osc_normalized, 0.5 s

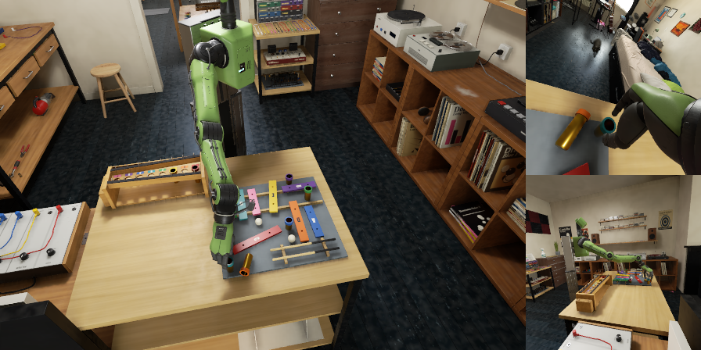R 618 -579 76, 0 0 -100, 53 -85 0, 25, tips 15 20 124, 15 74 126, 7 44 74, -10 40 66. Base. Camera 1127 -900 981, -53 52 -68, 72 69 -3

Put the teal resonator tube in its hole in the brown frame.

[-0.001, -0.002, -0.054, 0.002, 0.001, 0.017, 0.58, -0.001, 0.031, 0.000, 0.000, -0.033, 0.000, 0.000, 0.000, 0.000, 0.000, 0.000, 0.000, 0.000, 0.000, 0.000]
